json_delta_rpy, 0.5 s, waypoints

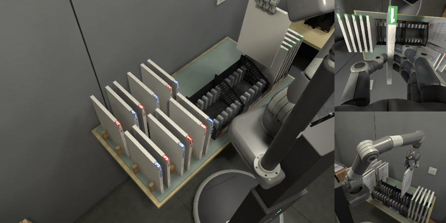R 503 -227 561, -2 9 -100, -30 95 9, 10, tips 0 -17 175, 30 16 177, 0 16 178, -30 17 177. Base. Camera -269 612 1261, 53 -23 -82, -42 -91 -2

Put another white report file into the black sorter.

{"arm": {"position": {"x": 2.5, "y": -72.3, "z": -84.6}, "rotation": {"roll": -0.5, "pitch": 0.0, "yaw": -0.1}, "grip": 0.00, "thumb": {"thumb_x": 0.0, "thumb_y": 18.3, "thumb_z": -8.0}, "index": {"index_x": 0.0, "index_y": -11.9, "index_z": -5.3}, "middle": {"middle_x": 0.0, "middle_y": -10.1, "middle_z": -3.6}, "ring": {"ring_x": 0.0, "ring_y": -10.9, "ring_z": -4.7}}}
